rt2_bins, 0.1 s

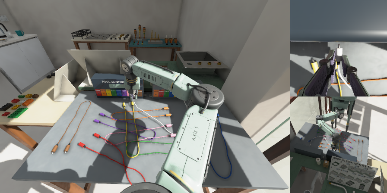R 804 88 55, 19 0 -98, 0 -100 0, 13. Base. Camera 241 2 516, 77 2 -63, 2 -100 0

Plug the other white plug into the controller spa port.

0 131 128 128 128 128 128 254 128 128 128
